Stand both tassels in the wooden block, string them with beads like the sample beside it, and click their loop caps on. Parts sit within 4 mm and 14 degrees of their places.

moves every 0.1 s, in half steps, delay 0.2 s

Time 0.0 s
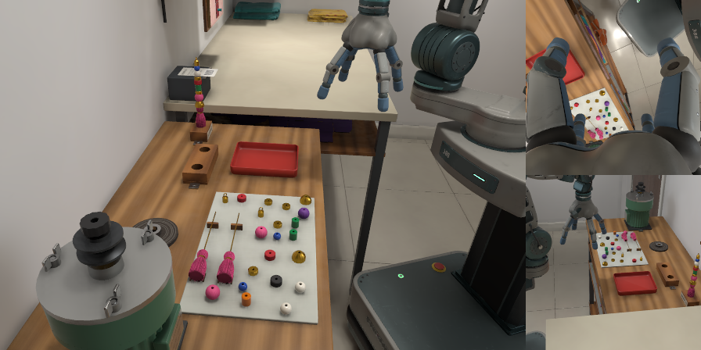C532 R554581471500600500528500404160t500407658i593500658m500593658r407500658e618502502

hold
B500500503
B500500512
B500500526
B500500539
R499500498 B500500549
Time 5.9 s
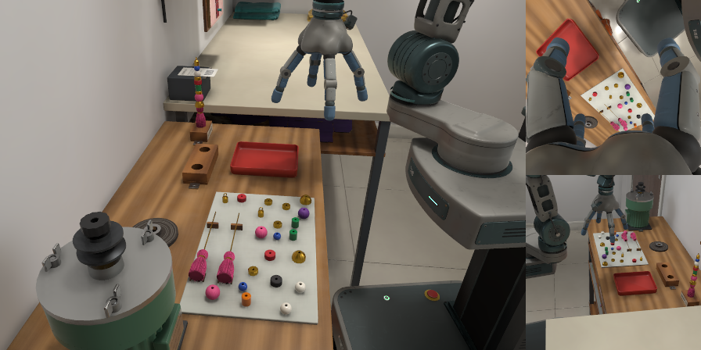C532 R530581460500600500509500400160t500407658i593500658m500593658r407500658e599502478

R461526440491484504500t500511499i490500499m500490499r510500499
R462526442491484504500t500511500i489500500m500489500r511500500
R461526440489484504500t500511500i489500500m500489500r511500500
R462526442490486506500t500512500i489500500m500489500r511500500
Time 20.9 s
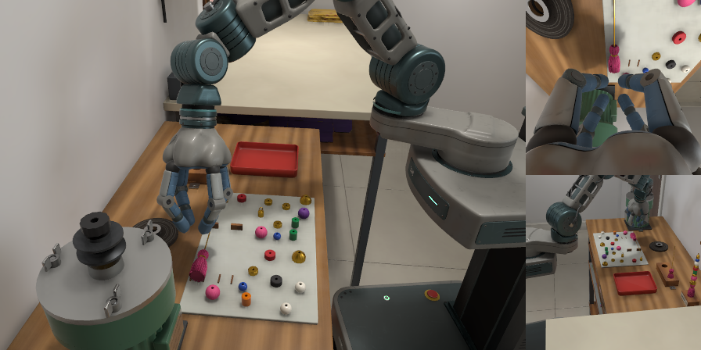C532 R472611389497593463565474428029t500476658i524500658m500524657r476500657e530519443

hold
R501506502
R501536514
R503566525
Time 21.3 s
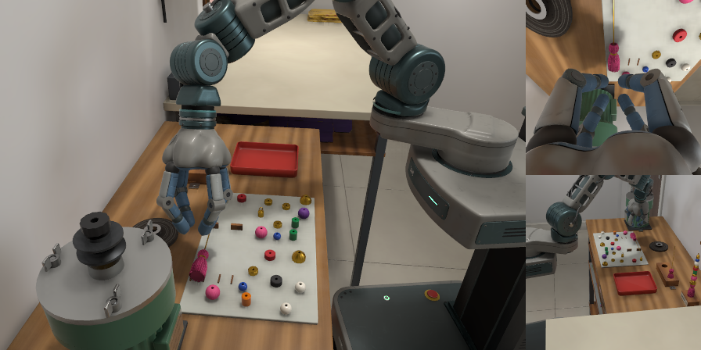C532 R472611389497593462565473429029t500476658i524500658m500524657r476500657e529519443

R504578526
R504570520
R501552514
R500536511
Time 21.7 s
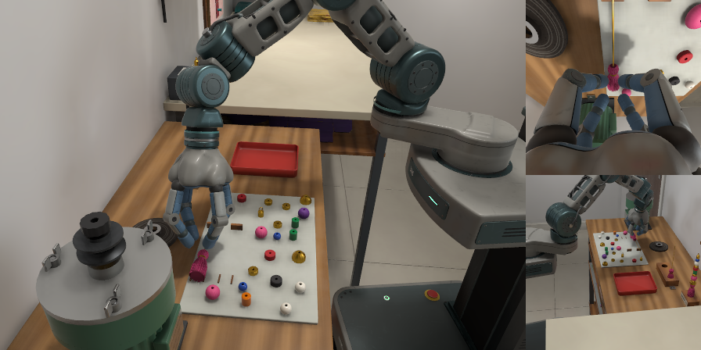C532 R472624393497593462565473429029t500476658i524500658m500524657r476500657e526522444

R500526506
R501520502
hold
R500502500
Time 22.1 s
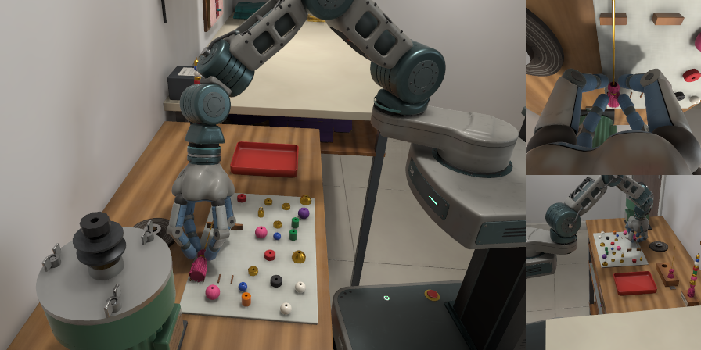C532 R472632395497593462565473429029t500476658i524500658m500524657r476500657e524526444

hold
R500502500
hold
Rt500505500i495500500m500495500r505500500
R500504500
R502506499t500505500i495500500m500495500r505500500
Rt500505500i495500500m500495500r505500500
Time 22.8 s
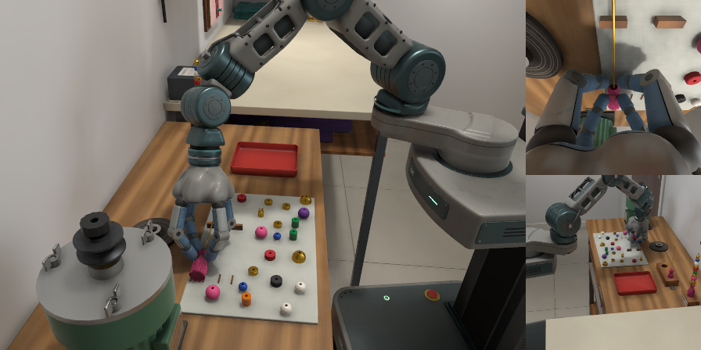C532 R472632395497593463565473429024t500479657i521500658m500522657r478500657e523527444

R499504498t500505500i495500500m500500499r501500500
Rt500505500i495500500m500501500
Rt500502499i497500498m500495498r506500498
Rt500503498i494500497m500490497r509500496
R499498498
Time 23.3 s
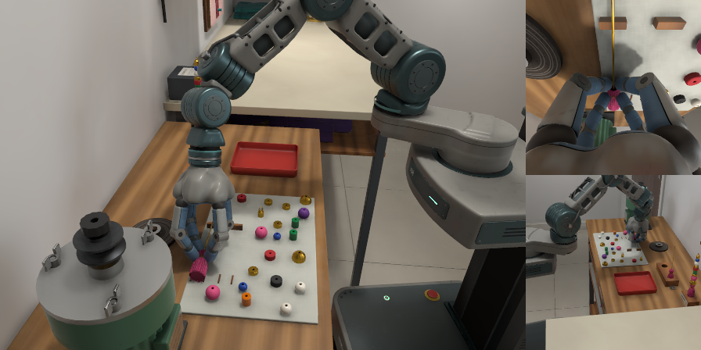C532 R472632395497593462565473429017t500485658i516500658m500521658r480500658e523527444

R500484500t500503498m500493497
R500468504505498502500
R500454511510496504500
R497456520519492505500
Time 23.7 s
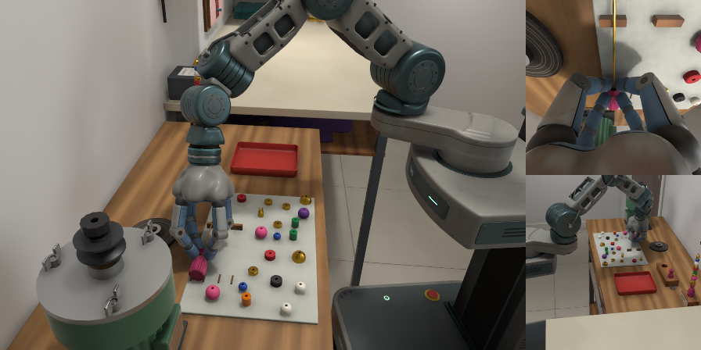C532 R472631395497593463565473429016t500484657i516500658m500519658r481500658e524526444

R494464533528490506500
R493472542533488508500
R492476546534486510500
R493478548534486510500
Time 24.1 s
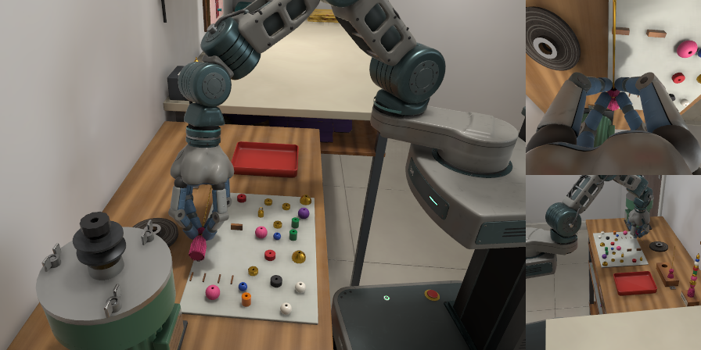C532 R471622401494597477570487430016t500484657i516500658m500519658r481500658e529521443

R491482549534488510500
R493484548536488509500
R494486550536488509500
R494486550536486509500
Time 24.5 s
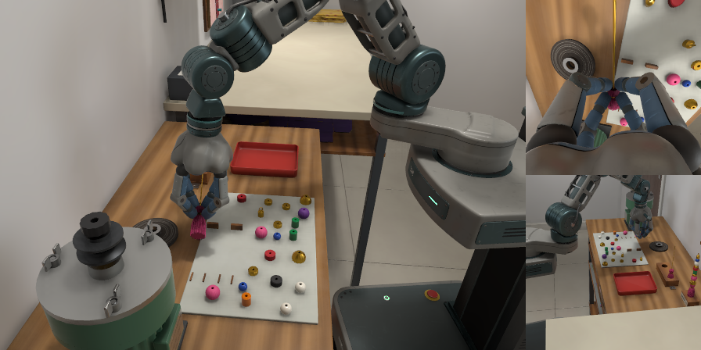C532 R470618412488599499576509436016t500484657i516500658m500519658r481500658e533517440

R493488552536486509500
R492490550536488509500i494501497r507501497e508506477
R495490552534488510500
R494490554534488510500
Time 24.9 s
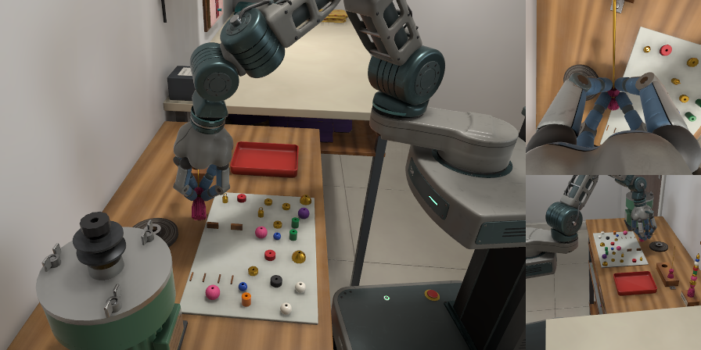C532 R468615423481596522581528448016t500484657i516500658m500519658r481500658e535516435

R493492552536486509500
R492494550537486511500
R493494552537488511500
R493494552536488509500
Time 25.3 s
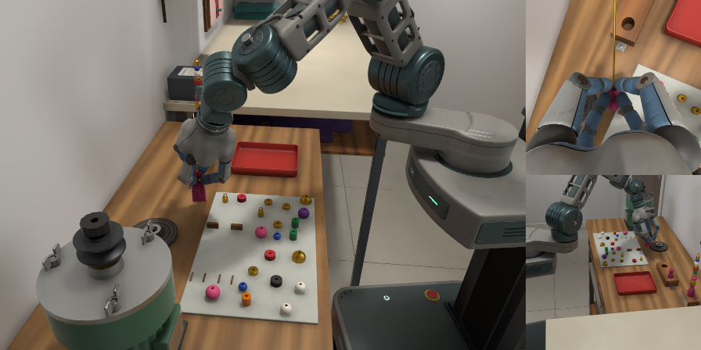C532 R466613434472586541582544464016t500484657i516500657m500519658r481500658e536517431

R493494552536486509500
R493494552534486510500
R494496554534488510500t500502499i494501497m499493497r507501497
R494498554534488510500i494501497m499493497r507501497
